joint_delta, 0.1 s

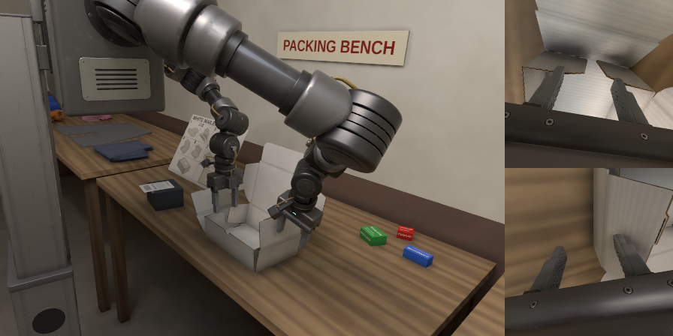R joints 56 42 -93 98 -45 -19 115, 453 -198 116, 11 35 -93, -31 90 30, 64. L joints 68 12 -116 91 -59 -24 85, 416 102 89, 3 0 -100, 99 13 3, 63. Torso joints 939. Base. Camera -99 -848 583, 52 80 -32, 85 -53 4

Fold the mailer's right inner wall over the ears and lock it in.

R477471495503552478506501 L497500498496504500496499 B500500500
